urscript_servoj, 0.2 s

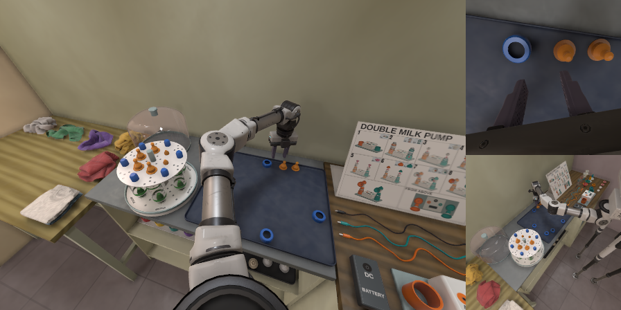R joints -10 95 96 63 -97 -87 -54, 846 -232 97, -1 0 -100, 4 -100 0, 43. Torso joints 688. Base. Camera 254 -3 627, 75 -2 -66, -3 -100 0
servoj([-0.1832, 1.6532, 1.6686, 1.1022, -1.6932, -1.5248, -0.9486])
rq_move(156)
set_torso([0.688])
set_base([0.000, 0.000, 0.0000])

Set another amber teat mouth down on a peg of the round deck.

servoj([-0.0863, 1.6164, 1.6720, 0.9854, -1.6625, -1.5096, -0.9222])
